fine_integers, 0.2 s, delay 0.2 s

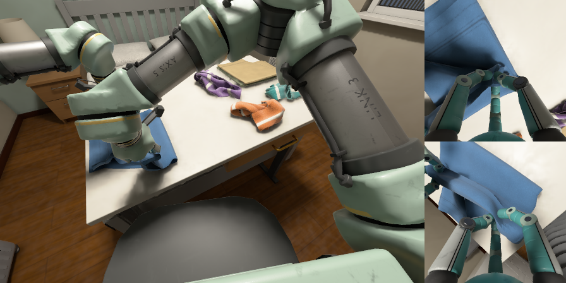R 409 151 908, 44 16 -88, -83 -30 -47, 2, tips 0 -6 146, 16 4 145, -3 3 147. L 582 225 908, 23 8 -97, 91 33 24, 7, tips 0 4 147, 10 -8 146, -15 -8 145. Base. Head -8 48. Camera 104 -9 1260, 66 -10 -75, -14 -99 0
40862,15083,90843,-22232,15551,-3889,184,0,-574,14596,1581,412,14532,-349,314,14677,58227,22494,90818,17169,24434,3040,660,0,420,14687,990,-840,14608,-1469,-800,14540,0,0,0,-1406,8363

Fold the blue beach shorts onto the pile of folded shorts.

40289,16984,87419,-22227,15541,-3883,3455,0,2135,12605,-1872,-1117,11938,2919,-1706,11373,57580,24701,87390,17171,24442,3062,3049,0,-2483,12526,-2146,1314,11745,1784,1059,11989,1,8,6,-1419,8360
